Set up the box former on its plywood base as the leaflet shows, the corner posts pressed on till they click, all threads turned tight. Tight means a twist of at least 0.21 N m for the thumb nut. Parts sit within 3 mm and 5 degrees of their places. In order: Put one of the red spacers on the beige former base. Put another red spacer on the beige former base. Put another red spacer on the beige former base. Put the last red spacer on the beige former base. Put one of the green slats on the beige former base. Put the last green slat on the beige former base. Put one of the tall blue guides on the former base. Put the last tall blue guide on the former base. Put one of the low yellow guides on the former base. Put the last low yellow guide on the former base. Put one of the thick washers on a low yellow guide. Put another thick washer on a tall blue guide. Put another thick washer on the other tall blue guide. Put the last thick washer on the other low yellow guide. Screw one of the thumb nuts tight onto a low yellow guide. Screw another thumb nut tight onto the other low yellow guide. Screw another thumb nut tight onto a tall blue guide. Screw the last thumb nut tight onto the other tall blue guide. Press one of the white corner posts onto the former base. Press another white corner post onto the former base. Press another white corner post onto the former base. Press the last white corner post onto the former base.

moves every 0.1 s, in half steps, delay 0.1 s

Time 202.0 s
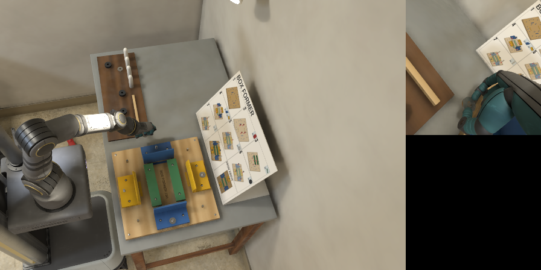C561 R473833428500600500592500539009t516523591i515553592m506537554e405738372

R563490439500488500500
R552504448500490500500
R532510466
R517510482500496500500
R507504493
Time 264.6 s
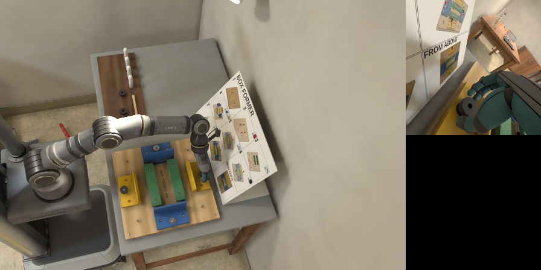C561 R529833392500600500521500402037t512515604i520564605m505564606e446774398

R503500478
R509500479
R518500483
R524502482t500504500
R526502479t501507500
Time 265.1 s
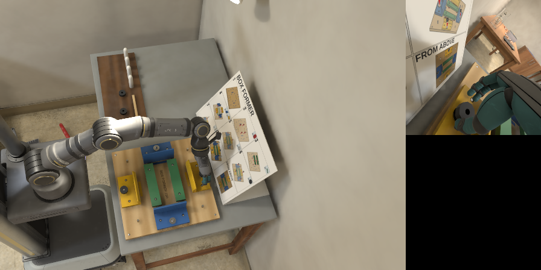C561 R530833389500600500521500402043t511509604i520564605m505564606e447775397

R522502471t502509500
R512502465t502512500
R498500463t500514500
R485500466t498515499
R473500475t495512499
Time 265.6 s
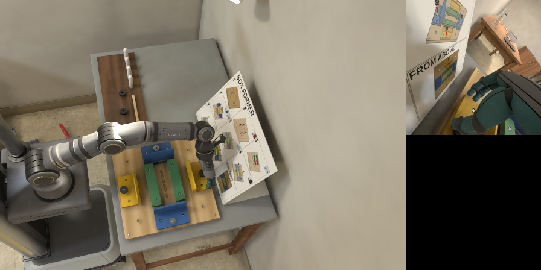C561 R534833385500600500521500402040t518511605i520564605m505564606e449778395

R467500488t492507498
R466500501t492502499
R469500513t494498500
R478500522t497495500
R490500529t498493501
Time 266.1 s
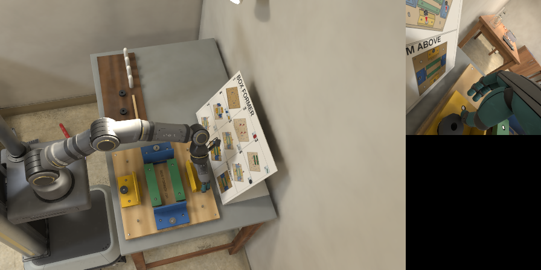C561 R528834383500600500521500402027t510524603i520564605m505564606e444769395

R503500528t500492501
R516502530t502490501
R525502524t504489501
R535500516t508490502
R537500503t512493502
